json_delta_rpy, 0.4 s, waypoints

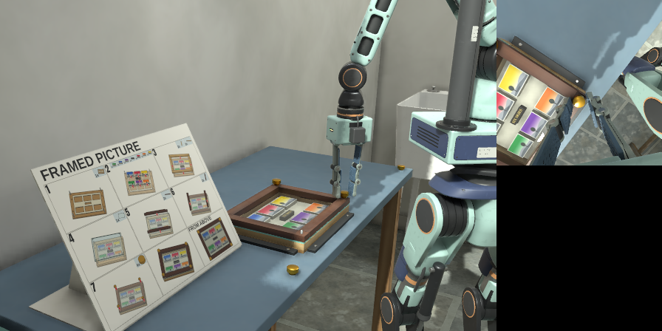R 15 358 69, 0 0 -100, 20 -98 0, 31. Base. Camera -1239 781 516, 95 -13 -29, -13 -99 2

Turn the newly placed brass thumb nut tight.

{"arm": {"position": {"x": 0.8, "y": 0.7, "z": -3.2}, "rotation": {"roll": 0.0, "pitch": -0.1, "yaw": 43.9}}, "base": {"forward": -0.1, "left": 0.0, "turn_left": 0.0}}
